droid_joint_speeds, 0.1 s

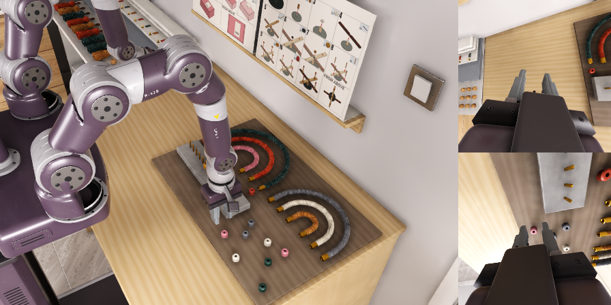R joints 5 38 32 101 2 8 -97, 394 -215 68, 0 1 -100, 100 0 0, 31. L joints 15 21 32 119 0 -35 -34, 482 299 203, 67 18 -72, -18 -90 -39, 36. Torso joints 766. Base. Camera 35 -864 973, 37 64 -67, 86 -51 0

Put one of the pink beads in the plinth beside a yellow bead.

[0.24, 0.09, 0.05, -0.05, 0.01, -0.09, -0.25, 0.67, 0.00, 0.00, 0.00, 0.00, 0.00, 0.00, 0.00, 0.62, 0.000, 0.000, 0.000, 0.00]
